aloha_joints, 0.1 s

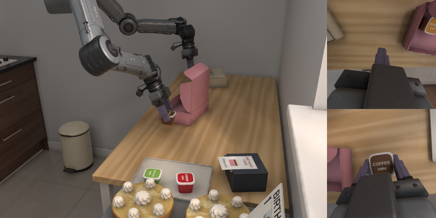R joints 9 48 -59 111 -19 -72 112, 350 -236 109, 37 -19 -91, -46 -89 0, 60. L joints 33 12 -10 60 -74 -69 37, 573 211 163, 11 -9 -99, -64 -77 0, 0. Torso joints 694. Base. Camera 110 -1399 648, 17 90 -39, 98 -19 -2
[0.573, 0.203, -0.177, 1.041, -1.287, -1.205, 0.654, 0.00, 0.159, 0.831, -1.037, 1.938, -0.331, -1.262, 1.946, 0.63, 0.694, 0.000, 0.000, 0.000]

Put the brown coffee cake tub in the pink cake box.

[0.574, 0.203, -0.177, 1.041, -1.286, -1.204, 0.653, 0.00, 0.195, 0.703, -1.087, 1.913, -0.293, -1.386, 1.956, 0.61, 0.694, 0.000, 0.000, 0.000]
